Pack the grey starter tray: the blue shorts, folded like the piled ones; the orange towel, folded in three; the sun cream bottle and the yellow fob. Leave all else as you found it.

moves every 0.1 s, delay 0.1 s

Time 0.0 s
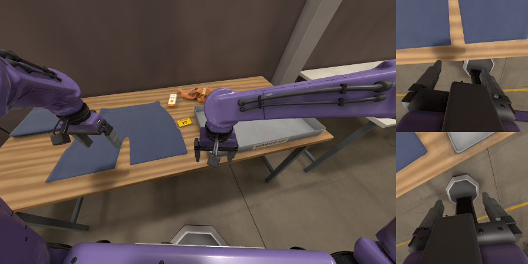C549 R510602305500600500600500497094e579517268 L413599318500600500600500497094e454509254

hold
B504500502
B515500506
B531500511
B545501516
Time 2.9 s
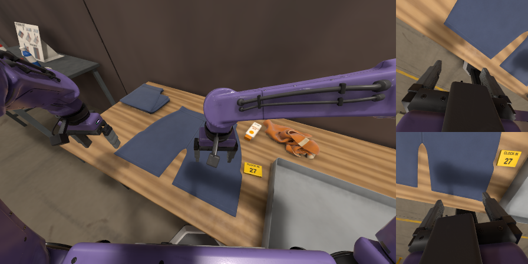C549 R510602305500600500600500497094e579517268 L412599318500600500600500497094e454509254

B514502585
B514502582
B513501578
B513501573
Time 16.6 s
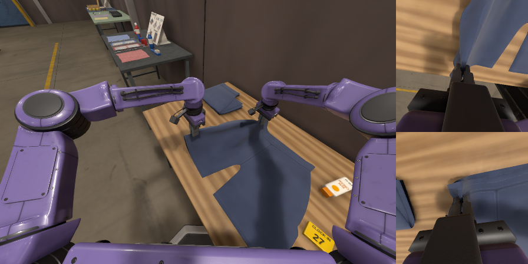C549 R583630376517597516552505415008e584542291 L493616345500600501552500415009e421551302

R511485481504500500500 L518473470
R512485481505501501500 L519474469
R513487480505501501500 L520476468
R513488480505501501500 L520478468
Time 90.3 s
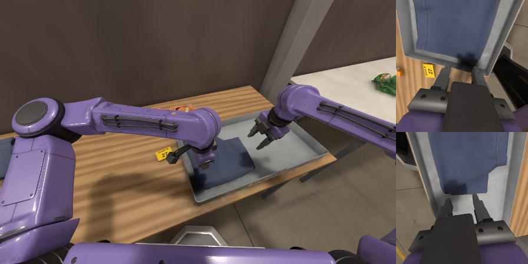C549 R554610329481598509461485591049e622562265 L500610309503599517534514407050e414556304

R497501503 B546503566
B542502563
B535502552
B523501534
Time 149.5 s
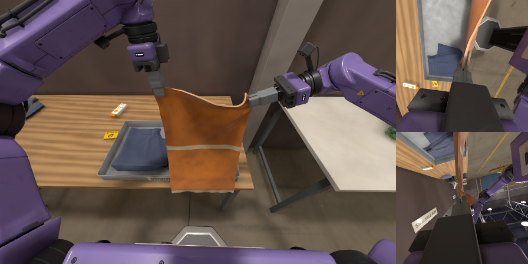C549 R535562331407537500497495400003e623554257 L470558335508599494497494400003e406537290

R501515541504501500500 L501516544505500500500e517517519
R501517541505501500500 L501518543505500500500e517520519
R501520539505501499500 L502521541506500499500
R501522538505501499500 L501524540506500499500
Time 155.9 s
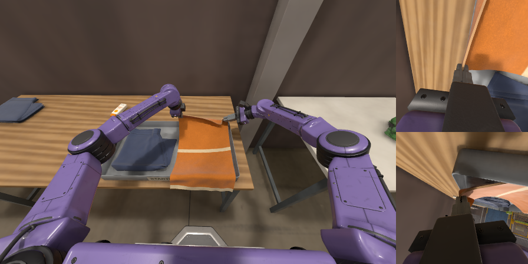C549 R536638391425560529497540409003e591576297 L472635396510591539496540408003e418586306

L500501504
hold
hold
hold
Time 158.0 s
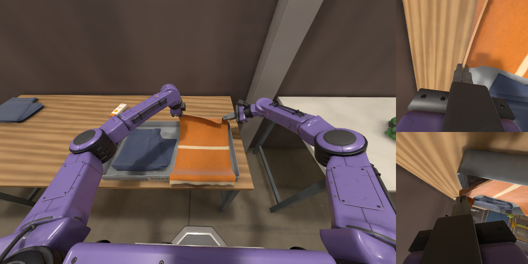C549 R536637392425560529496540408003e590577298 L472635397510592539496539408003e419585306

R498489484487494517500 L499487480486500501500
R498492483486494518500 L499489479485500501500
R498493482487494518500 L500490479485500501500
R498494482487496518500 L500492479485500500500
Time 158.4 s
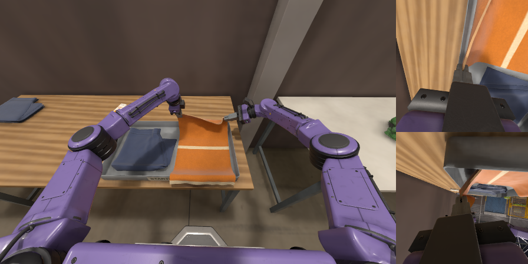C549 R536633387414548517496526403003e589581298 L472630391509596525496526403003e420582307

R499495481487497518500 L500493479485500500500e509498501
R499496481487498519500 L499494478486500501500
R500496480486499519500 L499495478486500501500
R499496480487499519500 L499496477486500501500
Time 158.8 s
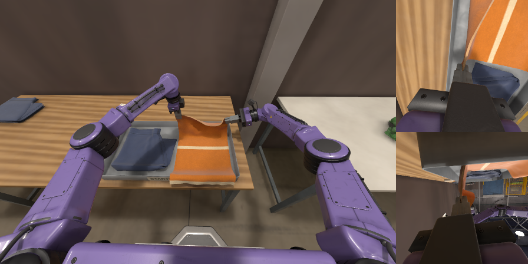C549 R535632381405531507496510401003e589587297 L471628384509599509496510401003e423580307

R499496480487499519500 L499497476486500501500
R499498478489499518500 L499499474487500500500
R499499477491500517500 L499501473489500500500
R499502477493500515500 L499504473492500500500
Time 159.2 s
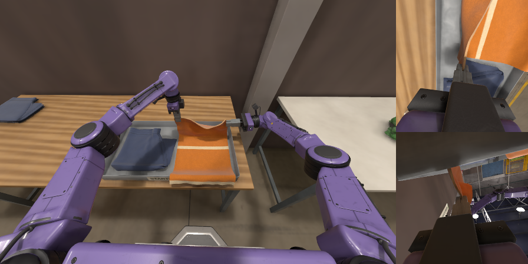C549 R535630375401514504496497400003e592592295 L471627377508600496496497400003e423579308

R500505477495501513500 L499506473494500500500
R500506481496501511500 L499507476496500500500e483508496
R500505485497501508500 L499507481497500500500e487507497
R499504491
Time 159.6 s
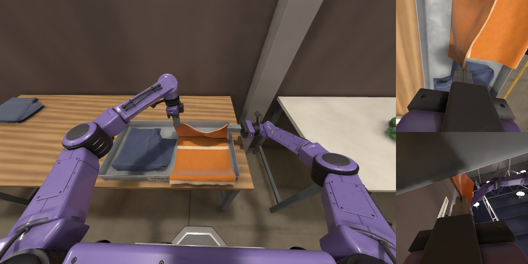C549 R535632367400496504496488401003e598596290 L471628368508599487496488401003e418579306

hold
hold
L500500499
hold
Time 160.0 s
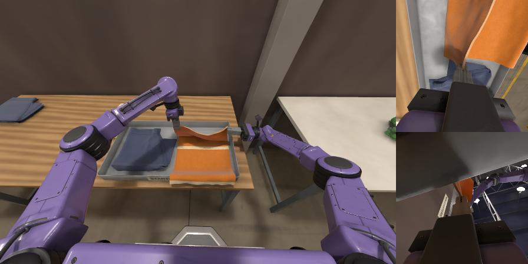C549 R535633365400492504497486401003e599597289 L471629365508599486496486401003e416581306

hold
hold
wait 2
R500501498503500500500 L499501498502500500500
R500501496506500500500 L499502496504500500500
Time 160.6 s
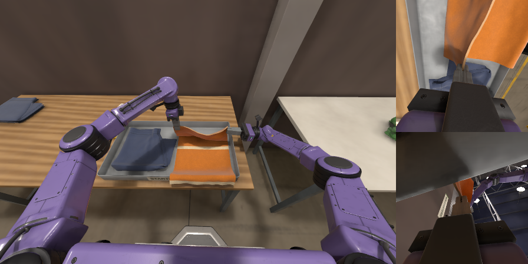C549 R535633365400492504497486401003e599597289 L471629365508599486496486401003e416581306

R500503494512500499500 L499504492508500500500
R500503492516500499500 L499506489511500499500
R500504491519500498500 L499508487513500499500
R500504490520500498500 L499509486514500499500
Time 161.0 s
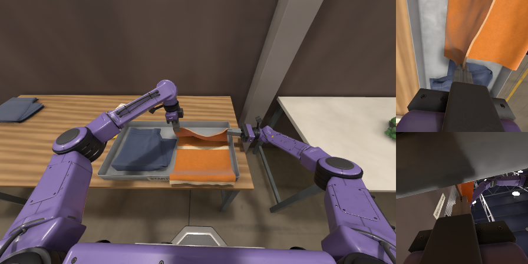C549 R535633364400492504497494400003e600598288 L471630363508599492496492400003e410582304

R500504490520500498500 L499509487514500500500
R500504490520500498500 L500510487514500500500e476511486
R501504491520500498500e507503493 L499511488514500500500
R501504491520500498500 L499512488514500499500
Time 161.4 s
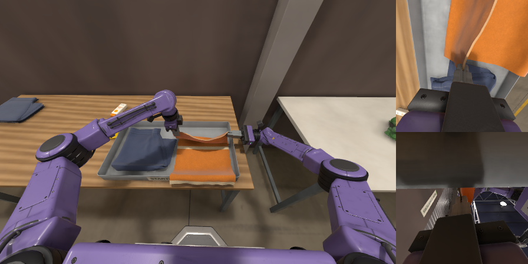C549 R535635360400494502497519402003e602598287 L470634359508599509496510401003e401584300

R500504490521500498500 L499513488515500499500
R500503490521500499500 L499513488515500499500
R500503490521500499500 L499514488515501499500
R500503491520500499500 L499516488515501500500
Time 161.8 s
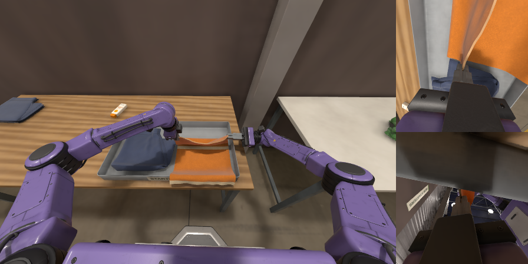C549 R535636358400496501497539408003e604598284 L470637355509597524497524403003e394588295

R500504491520500498500 L499517488515500500500
R500504491520500498500 L499518489515500500500e488514486
R500504491520501498500 L500518489514500499500e489515486
R500504492520501498500 L500520490513500499500e490516486
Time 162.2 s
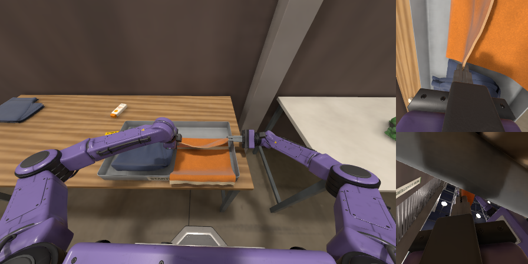C549 R535637354400497501498562421003e606598282 L470643351509590542497542409003e389591290

R500503493520502498500 L500521490513500499500
R500503494519502498500 L500521491513500499500
R500502495517502499500 L500519492511500500500
R501502496513501499500 L499515494509500500500
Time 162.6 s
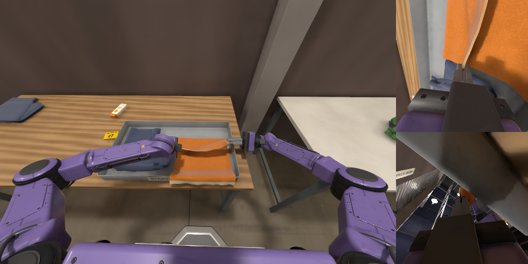C549 R535639352400499502498578437003e609598280 L469650348510583554497555416003e387597286

R500502497508500499500 L500509496
hold
L500501500
R500500500
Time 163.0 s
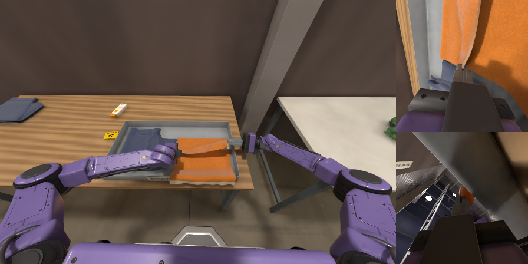C549 R535640351400500503499585447003e610598279 L469654346510579561497561421003e386599284

hold
L500500500
hold
R500500500501501500512 L500500500500500500523
R500500499503501500500 L500500499
R502500497504500500500 L500499496501501499500
R505499495 L499499492503502498500
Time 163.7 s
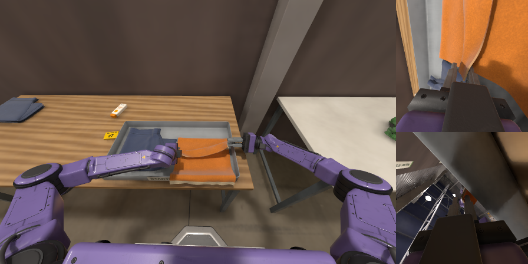C549 R535640351400500503499585447015e610598278 L469654346510579560497561421026e386599284

R511498492503500500500 L498497485504503497504
R517497487505501500500 L496493479506504495500
R523496484506501499503 L496487474505505493500
R526494483505502499500 L495481474504507492500e475490471
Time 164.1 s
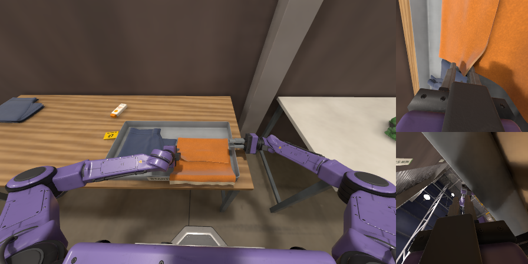C549 R538639348400500503498587451015e612598276 L469653342514576563497564423030e382598281

R525491483502503498505 L495477476501507492500e476486472
R521489482499505497500 L494474480498508491500e477482471
R516485480497507496505 L495474483496508491500
R512482479496509496500 L496475486495507491500
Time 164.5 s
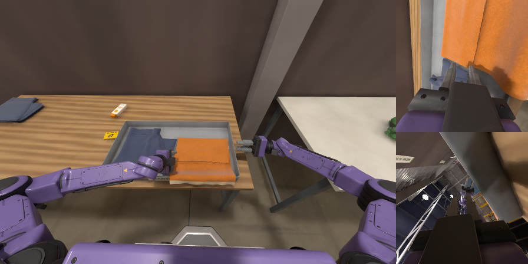C549 R546637343400502507499589454022e619594268 L467647334526573563497566425030e374594272

R507480480496508496500 L497479489495506493500
R504483483497507497500 L498484493496505494500
R501487488498504498500 L498490497497503496500
L499495500
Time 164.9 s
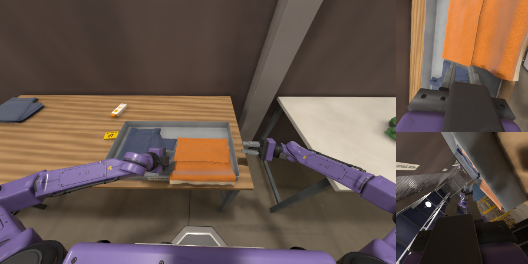C549 R549631337402507516498587451027e626588257 L466639330537573557497563422030e369588265

R500497498500501499503
R500500500
R500500500500500500500
hold
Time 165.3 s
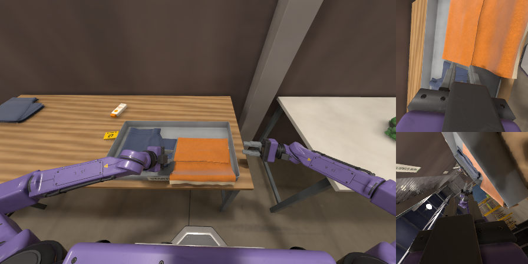C549 R549629335402509519498587450030e627586254 L466638330539573556497561421030e369587264

hold
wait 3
L500501500
hold
L499501500
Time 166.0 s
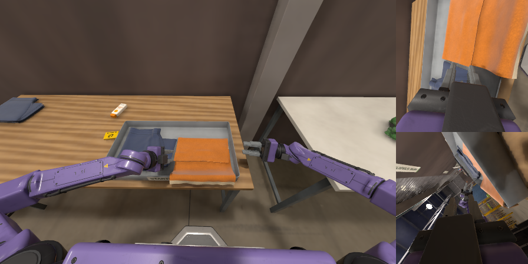C549 R549629335402509518498587450030e627586254 L466638330539573556497561421030e369587264

hold
hold
hold
B499500500
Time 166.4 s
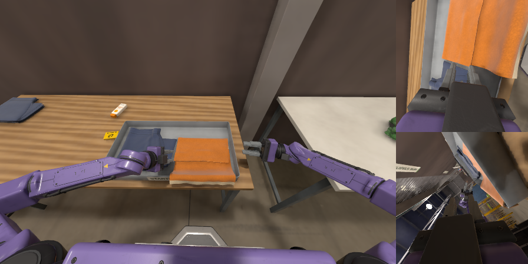C549 R549629335402509518498587450030e627586254 L465638330539573556497561421030e369587263

B491500500
B477500499
B460500499
B448500499
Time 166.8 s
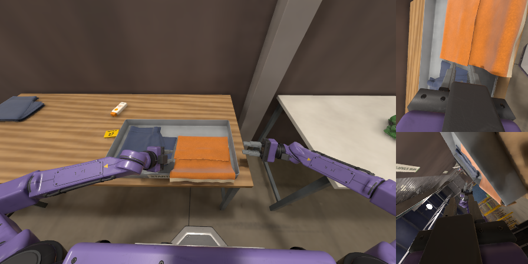C549 R549630334402509518498586449030e627586254 L465639329539574555497561421030e369587263

B443500500
B446500499
B455500499
B470500500
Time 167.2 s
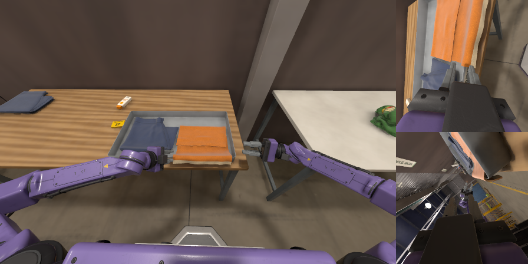C549 R549629335402509518498587450030e627586258 L465638331539573556497562421030e369587267

B486500500
hold
hold
hold
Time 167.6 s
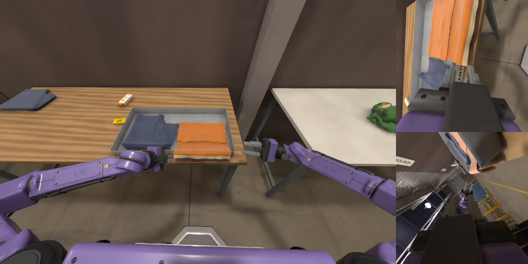C549 R549629335402509518498587450030e627586254 L465638330539573556497561421030e369587263

hold
R500499498500500500503 L500499498501500500503
R499502497501503499500 L500500499502501499500
R497506496503506497503 L500502499504502498507
